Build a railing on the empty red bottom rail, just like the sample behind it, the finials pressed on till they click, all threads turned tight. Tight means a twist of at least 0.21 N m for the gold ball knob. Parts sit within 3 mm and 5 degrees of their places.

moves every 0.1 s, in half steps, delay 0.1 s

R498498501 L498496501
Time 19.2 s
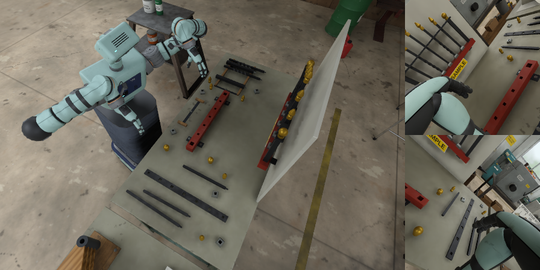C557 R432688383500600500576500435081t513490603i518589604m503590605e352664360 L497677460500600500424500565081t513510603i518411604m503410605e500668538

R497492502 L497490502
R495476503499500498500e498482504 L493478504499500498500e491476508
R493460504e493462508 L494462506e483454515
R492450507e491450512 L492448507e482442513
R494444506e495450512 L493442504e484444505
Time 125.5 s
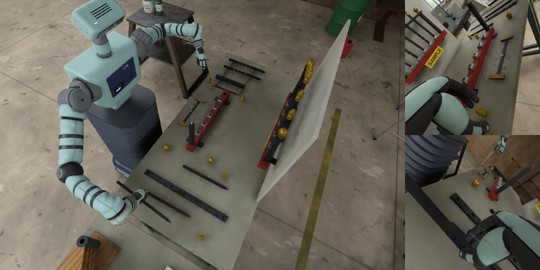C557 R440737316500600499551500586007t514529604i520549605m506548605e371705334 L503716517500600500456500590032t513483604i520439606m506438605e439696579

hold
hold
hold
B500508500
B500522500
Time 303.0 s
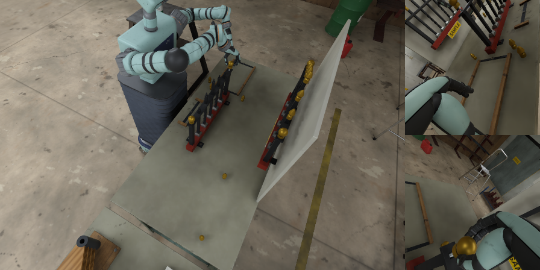C557 R544684486500600500600500503025t513519604i521557605m506557605e478634423 L547717569500600500455500589081t513510603i520412605m505411605e483698631

hold
hold
hold
R497496499499500498500
hold
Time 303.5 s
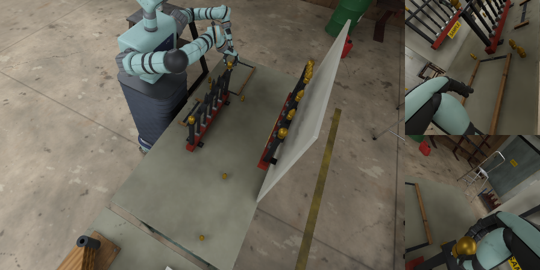C557 R543685485503600500600497503025t513519604i521557605m506557605e477634421 L547717569500600500455500589081t513510603i520412605m505411605e483698631

hold
hold
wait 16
R497500499502500504500
R497504499503500505500
R497504499
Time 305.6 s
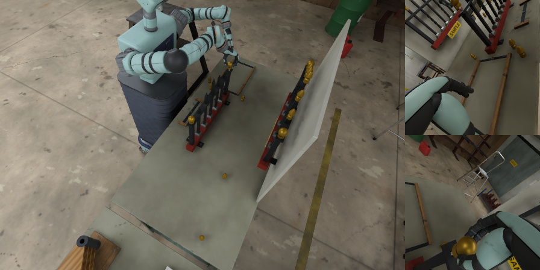C557 R543686485503600500600497503025t513519604i521557605m506557605e477634421 L547717569500600500455500589081t513510603i520412605m505411605e483698631

R497504499
R496506500t502515496m500495499
R496504500
R496500497
R496498497
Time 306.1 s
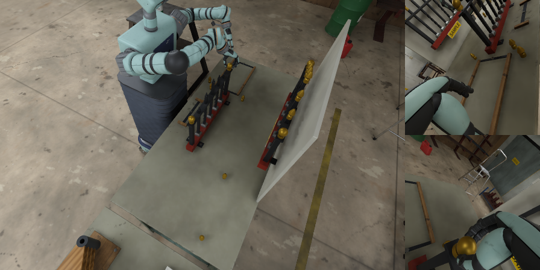C557 R543688485502600501600498503025t513520604i521557606m506557605e478635421 L547717569500600500455500589081t513510603i520412605m505411605e483698631

hold
hold
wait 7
R497496499500518500500
R496496500500540500500
R495496503500560500500
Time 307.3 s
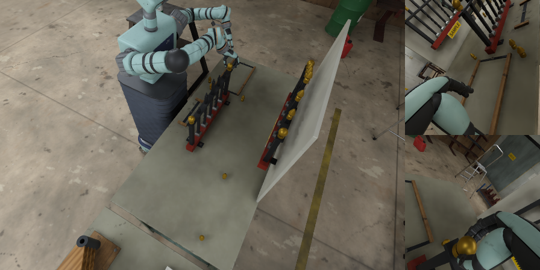C557 R543688485501600501600499493025t513520604i521557606m506557605e478634423 L547717569500600500455500589081t513510603i520412605m505411605e483698631

R496496502500574500500
R496496500500574500500
R496494500500562500500
R497494499499536498500
R497494499497514499500t504514497i498490497m499494498
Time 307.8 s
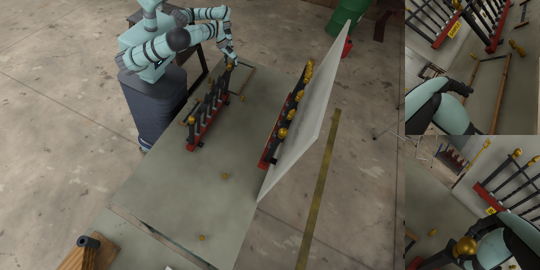C557 R543688486502600501578499438025t513520604i521557606m506557605e479624441 L547717570500600500455500589081t513510603i520412605m505411605e483698631

hold
R496496500500500500500
hold
Rt502511498i499493499m500496499
Rt501504500i500498500m500499500
Rt500499500i500501500m500501500
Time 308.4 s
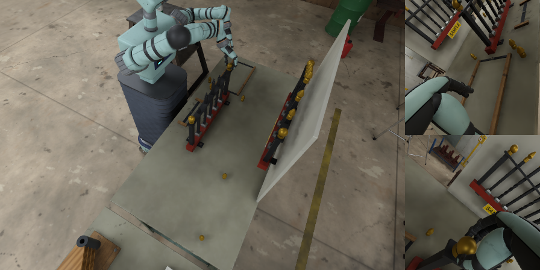C557 R543688486502600500576499436026t514519605i521558606m505557606e479623444 L547717569500600500455500589081t513510603i520412605m505411605e483698631

Rt500499500m500501500
Rt500498500i500502500m500502500
Rt500498500i500502500m500502500
Rt500495500i500507500m500507500
Rm500509499
Rm500506500
Rm500502500
hold
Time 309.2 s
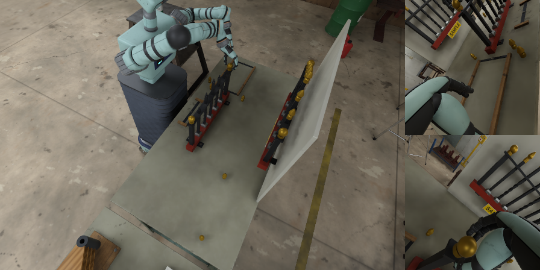C557 R543688486502600500576499436041t513513605i521566606m505567605e479623444 L547717569500600500455500589081t513510603i520412605m505411605e483698631

Rt499499500
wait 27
R497494499 L498496496t500498501i500501500m500501500
R497482499t500498500i499502500m500502500 L500494487500498500500t500488501i500506500m500507500
R496468497 L501490472500494500500t500483501i500511500m500512500
R493450492504496503500 L506484449500490500500i500510499m500513500
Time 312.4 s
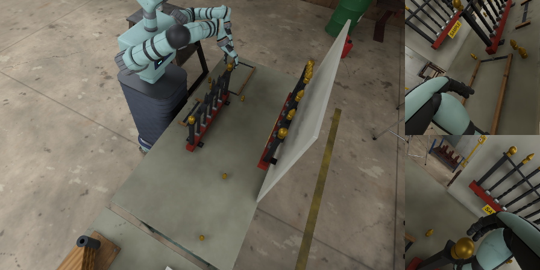C557 R543685486502600500576499436044t512512605i520567606m505568605e479622444 L548716567500600500454500589074t513503604i519418606m505415605e484697631

R491434484505492504500 L510480426500488500500t500494500i501510499m500513500
R487432473507486510500 L513476411499486498500t500495500i501505500m500505500e576462481
R484438463512478514500 L514472401499482498500t500496500i500505500m500505500e587450475
R482444455516474516500 L515470398499480498500t500496500m500501500e592432468
R480450451517472518500 L512470400499478498500t500490500i499506500m500505500e591422457
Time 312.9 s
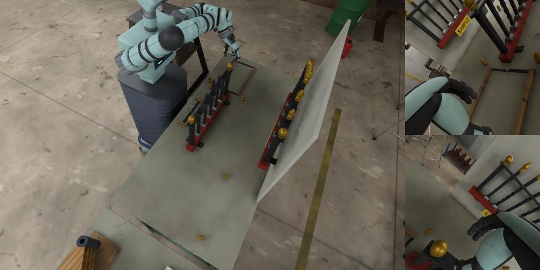C557 R540669479493599507584510447045t512511605i520568606m505569605e473618434 L552711545499600501442499581049t513491604i520430605m505429605e502686627

R480452454515472519500 L507466405497474499500t500499500i500501500m500501500e587432446
R480454454515472519500 L506460410497470499500m500502500e590474431
R479460450516470516500 L506456410497466499500t500504500e595506414
R478466443517470511500 L505454409497466499500
R476476435517468507500 L500452409498468496500
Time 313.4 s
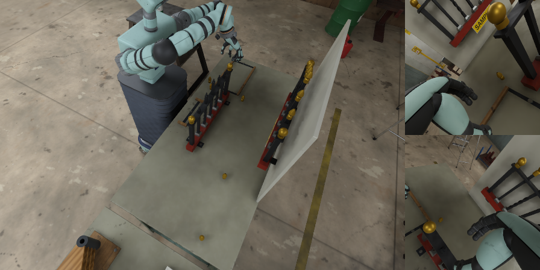C557 R535658466473595517592530475046t512511605i520568606m505569605e468622419 L554702520499600501421499562045t513489604i520432605m505431605e528674610

R475486429517468502500 L494452410498468496500
R472490428518468499500 L484446416499474498500
R472494427517466498500 L475438425499482498500
R470498423513466495500 L465432432499490498500
R465504419511468492500 L458432439
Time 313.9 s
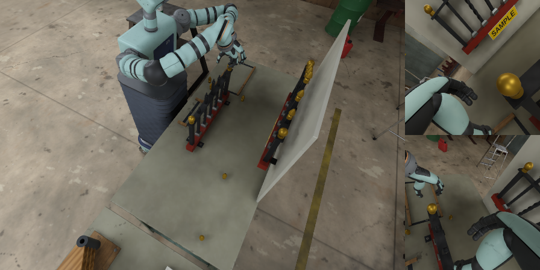C557 R528655446467592523594531510046t512511605i520568606m505569605e460632402 L552688497500600501409500542046t513490604i520432605m505432605e545664580

R458512414509470488500 L461446449498498501500e508456434
R453520409508470485500 L466468459498498501500e503474443
R451524410504470482500 L477496474
R449526410501472481500 L488520486
R445528416496472480500 L495530496
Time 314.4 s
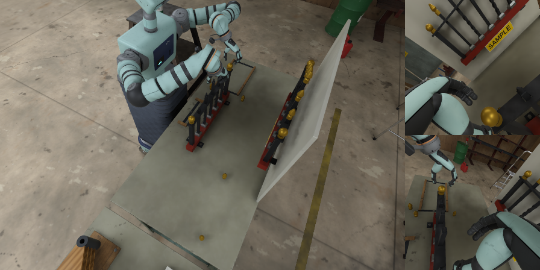C557 R517660421475595520591515539046t512511605i520568606m505569605e445645387 L543681485500600501408500540046t513490604i520432605m505432605e547653564

R440532423491472480500 L497530504
R434536429489474479500 L498522505
R431538433486476478500 L497514504
R435542440485478481500
R445546450487480484500
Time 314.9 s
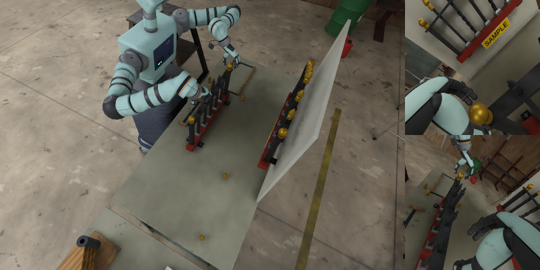C557 R500671400493600507580502559046t512511605i520568606m505569605e422655380 L543687485500600500408500540046t513490604i520432605m505432605e548658564

R463550465490486490500
R479548482495492496500
R491542496
R498536501498500501500
R499524503
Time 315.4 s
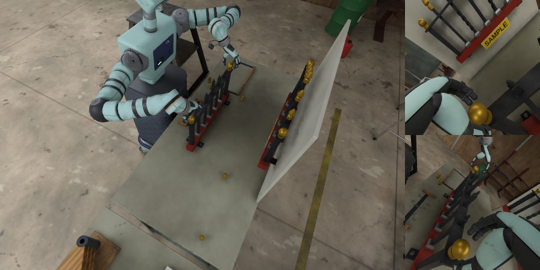C557 R493684393500600501575500566046t512511605i520568606m505569605e408659379 L543687485500600500408500540046t513490604i520432605m505432605e548658564

R497514504
hold
R499498503
hold
hold
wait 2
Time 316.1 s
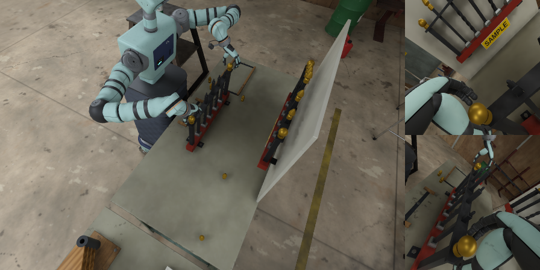C557 R493688393499600500575500566046t512511605i520568606m505569605e407660379 L543687485500600500408500540046t513490604i520432605m505432605e548658563

R498496505
R501496506 L498498505
hold
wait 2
Rt500505500i500496500m500495500 Lt500495500i500505500m500504500
R497496504500502500500i500495500 L499498503500502500500m500505500
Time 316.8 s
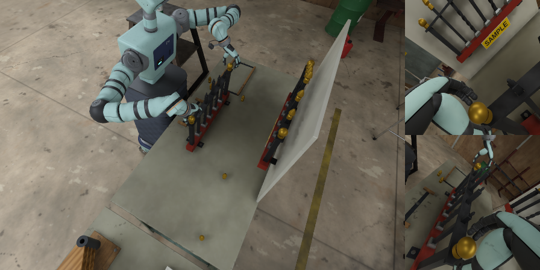C557 R494687393499600500575500566046t512511605i520568606m505569605e408661379 L543687485500600500408500540046t513490604i520432605m505432605e548658564

R497496504500504500500t500505500i500495500m500495500 Lt500495500i500505500m500505500
R499498503499504498500t500505500i500494500m500495500 L499496503500504500500t500496500i500504500m500505500
R499498503499504498500t500504500i500493500m501495500 Lt500496500i500504500m500505500
Rt500504500i500493500m501495500 L499498503500504500500t500496500i500504500m500505500
R499496503500504500500t500504500i500493500m500495500 Lt500496500i500504500m500505500
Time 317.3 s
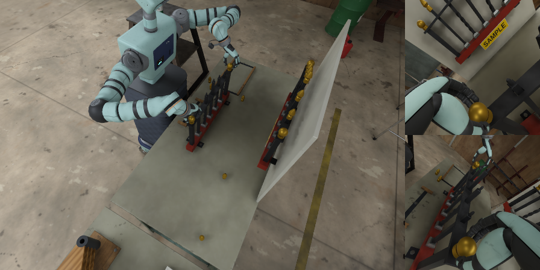C557 R494687393500600500577500564029t513518605i520559606m505560605e407660379 L543687485500600500410500543031t513483604i520439605m505440605e548659564

R499496503500510500500t500500499i500498499m500494500 L499498503499508498500t500496500i500504500m500505500
R496496502500532500500t501506499i500495499m500498499 L497496504499534498500t500499500i500499500m500501500e501548515
R496498502500560500500t501513497i499492498m500496498 L497498504500560500500t500493499i500502500m500502499
R497498504500584500500t502519496i499490498m499494497 L497498504500584500500t500486497i499505499m500505498
R498496505500600500500i498491497 L497498504500600500500t500484495i499508498m500507497e490600515
